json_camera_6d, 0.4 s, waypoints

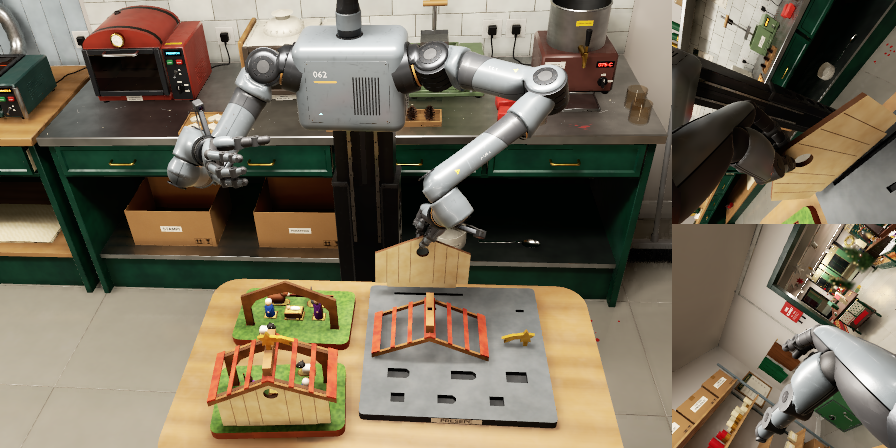R -162 -137 1273, 93 -1 -37, -32 49 -81, 96, tips 17 -13 122, 29 106 123, 6 107 125, -18 107 121. L 219 41 1664, -33 70 63, -11 64 -76, 2, tips 17 -36 123, 24 -55 125, 6 -55 124, -13 -42 57. Base. Camera 1251, -7 -79 -60
{"right": {"position": [-0.162, -0.137, 1.273], "rotation": [-0.192, -0.873, -0.449, -0.316, 0.488, -0.814], "gripper": 0.096, "thumb": [0.017, -0.013, 0.122], "index": [0.029, 0.106, 0.123], "middle": [0.006, 0.107, 0.125], "ring": [-0.018, 0.107, 0.121]}, "left": {"position": [0.219, 0.041, 1.664], "rotation": [0.936, 0.324, 0.139, -0.108, 0.640, -0.761], "gripper": 0.002, "thumb": [0.017, -0.036, 0.123], "index": [0.024, -0.055, 0.125], "middle": [0.006, -0.055, 0.124], "ring": [-0.013, -0.042, 0.057]}, "base": [0.000, 0.000, 0.000]}

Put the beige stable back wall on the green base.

{"right": {"position": [-0.163, -0.137, 1.273], "rotation": [-0.193, -0.873, -0.449, -0.316, 0.488, -0.814], "gripper": 0.096, "thumb": [0.017, -0.013, 0.122], "index": [0.029, 0.106, 0.124], "middle": [0.006, 0.107, 0.125], "ring": [-0.018, 0.107, 0.121]}, "left": {"position": [0.079, 0.018, 1.694], "rotation": [0.927, 0.348, 0.137, -0.132, 0.648, -0.750], "gripper": 0.000, "thumb": [0.021, -0.063, 0.111], "index": [0.023, -0.039, 0.118], "middle": [0.006, -0.042, 0.117], "ring": [-0.013, -0.042, 0.057]}, "base": [0.000, 0.000, 0.000]}
